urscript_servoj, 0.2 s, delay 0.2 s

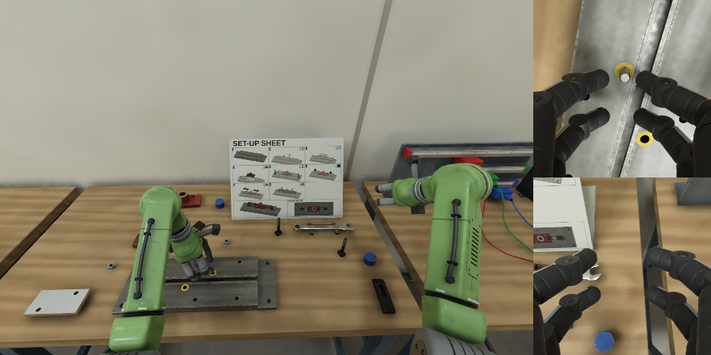R joints 24 -6 96 33 47 -97 99, 650 -373 208, 71 0 -71, 0 -100 0, 39, tips 18 -28 147, 18 28 147, -18 28 147, -18 -28 147. L joints 3 -10 87 39 73 -147 75, 528 165 65, 5 -20 -98, -97 -23 0, 21, tips 18 18 146, 18 -19 147, -18 -18 146, -18 18 146. Torso joints 676. Base. Camera 122 -3 659, 81 -2 -58, -2 -100 0
servoj([0.4228, -0.0968, 1.6712, 0.5739, 0.8145, -1.6973, 1.7291]) # right
rq_move(175) # right
set_thumb([0.018, -0.028, 0.147]) # right
set_index([0.018, 0.028, 0.147]) # right
set_middle([-0.018, 0.028, 0.147]) # right
set_ring([-0.018, -0.028, 0.147]) # right
servoj([0.0448, -0.1788, 1.5177, 0.6761, 1.2654, -2.5711, 1.3152]) # left
rq_move(213) # left
set_thumb([0.018, 0.018, 0.146]) # left
set_index([0.018, -0.019, 0.147]) # left
set_middle([-0.018, -0.018, 0.146]) # left
set_ring([-0.018, 0.018, 0.146]) # left
set_torso([0.676])
set_base([0.000, 0.000, 0.0000])

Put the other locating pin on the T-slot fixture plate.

servoj([0.4224, -0.0959, 1.6706, 0.5734, 0.8140, -1.6970, 1.7292]) # right
servoj([0.2926, -0.0323, 1.5375, 0.5409, 1.4462, -2.5570, 1.2177]) # left
rq_move(206) # left
set_thumb([0.018, 0.020, 0.146]) # left
set_index([0.018, -0.020, 0.147]) # left
set_middle([-0.018, -0.020, 0.146]) # left
set_ring([-0.018, 0.020, 0.146]) # left
set_base([0.000, 0.000, 0.0001])
